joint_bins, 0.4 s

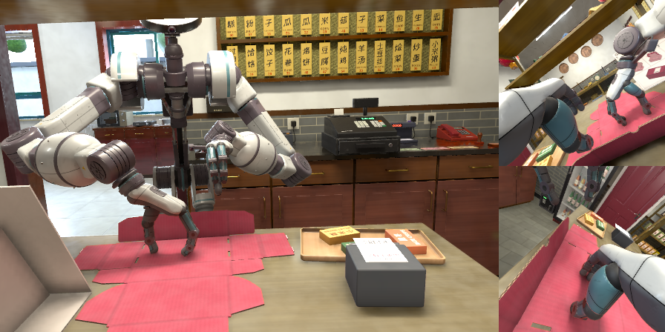R joints 78 35 -66 87 83 -60 -34, 744 -42 23, 0 1 -100, 26 97 1, 64, tips 21 16 153, 30 102 155, 6 99 155. L joints 35 34 -37 135 -15 -69 50, 635 96 148, 61 -4 -79, -79 6 -61, 60, tips 21 -17 153, 30 -98 155, 6 -98 154. Torso joints 497. Base. Camera 1620 1 386, -96 18 -19, 19 98 -4

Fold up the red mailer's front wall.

131 130 129 133 128 125 133 123 128 129 129 128 127 128 128 128 128 151 153 128 127 201 131 101 130 128 128 128 128 128 128 128 128 128 128 128 128 128
